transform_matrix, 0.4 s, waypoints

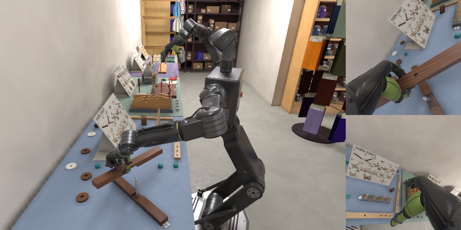R 354 -67 513, 0 0 -100, 100 0 0, 96, tips 15 -12 123, 21 106 124, 4 106 125, -13 107 122, -28 104 102. L 339 536 165, -2 -7 -100, -93 37 -1, 33, tips 15 -22 124, 23 -71 126, 6 -71 125, -10 -39 82, -21 -44 77. Base. Camera -125 1184 772, 32 -85 -42, -94 -35 1
right matrix: -0.001 1.000 -0.002 0.354 1.000 0.001 -0.001 -0.067 -0.001 -0.002 -1.000 0.513; gripper: 0.096; thumb: 0.015 -0.012 0.123; index: 0.021 0.106 0.124; middle: 0.004 0.106 0.125; ring: -0.013 0.107 0.122; little: -0.028 0.104 0.102
left matrix: -0.365 -0.931 -0.020 0.339 -0.928 0.365 -0.075 0.536 0.077 -0.009 -0.997 0.165; gripper: 0.033; thumb: 0.015 -0.022 0.124; index: 0.023 -0.071 0.126; middle: 0.006 -0.071 0.125; ring: -0.010 -0.039 0.082; little: -0.021 -0.044 0.077
base: 0.000 0.000 0.000

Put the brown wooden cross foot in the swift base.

right matrix: -0.001 1.000 -0.001 0.354 1.000 0.001 0.000 -0.067 0.000 -0.001 -1.000 0.513
left matrix: -0.412 -0.911 -0.033 0.322 -0.907 0.414 -0.075 0.557 0.082 -0.001 -0.997 0.157; gripper: 0.019; thumb: 0.019 -0.062 0.108; index: 0.021 -0.049 0.119; middle: 0.005 -0.050 0.117; ring: -0.010 -0.038 0.082
